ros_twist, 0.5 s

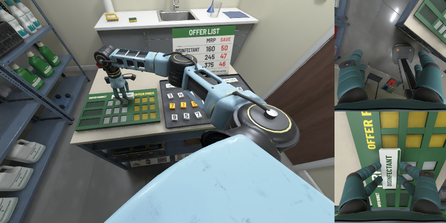R 599 -143 75, 0 0 -100, -84 54 0, 35, tips 19 -26 130, 19 25 131, -19 26 131, -19 -25 131. L 472 273 277, 0 0 -100, 0 -100 0, 112, tips 19 66 131, 19 -66 131, -19 -66 131, -19 66 131. Base. Head -40 54. Camera 110 -46 528, 44 -38 -81, -64 -77 0

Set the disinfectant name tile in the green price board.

right_twist: {linear: {x: -0.002, y: -0.005, z: 0.000}, angular: {x: 0.00, y: 0.00, z: 0.00}}
right_gripper: {position: 0.020}
right_thumb: {thumb_x: 0.000, thumb_y: -0.001, thumb_z: 0.002}
right_index: {index_x: 0.000, index_y: 0.002, index_z: 0.001}
right_middle: {middle_x: 0.000, middle_y: 0.002, middle_z: 0.001}
right_ring: {ring_x: 0.000, ring_y: -0.002, ring_z: 0.001}
left_twist: {linear: {x: -0.002, y: -0.005, z: 0.002}, angular: {x: 0.01, y: 0.00, z: 0.00}}
left_gripper: {position: 0.112}
left_thumb: {thumb_x: 0.000, thumb_y: 0.000, thumb_z: 0.000}
left_index: {index_x: 0.000, index_y: 0.000, index_z: 0.000}
left_middle: {middle_x: 0.000, middle_y: 0.000, middle_z: 0.000}
left_ring: {ring_x: 0.000, ring_y: 0.000, ring_z: 0.000}
cmd_vel: {linear: {x: 0.048, y: 0.072}, angular: {z: 0.007}}
head: {pan: 0.00, tilt: 0.00}
